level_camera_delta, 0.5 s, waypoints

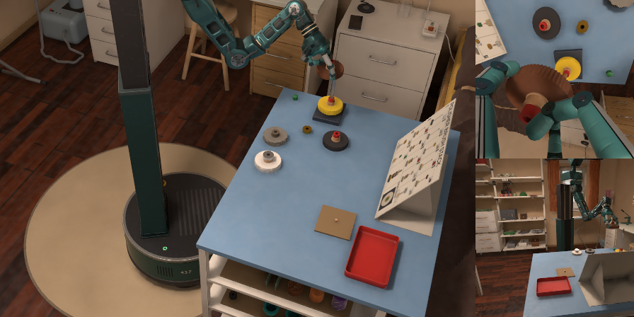R 318 1256 1723, 30 95 0, -49 16 86, 81, tips 0 -60 155, -19 -11 99, -57 33 154. Base. Camera 1545, 1 70 71, 100 -1 0

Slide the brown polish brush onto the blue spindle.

R538488579500485500485t500512500i500500501m514492501 B500500500
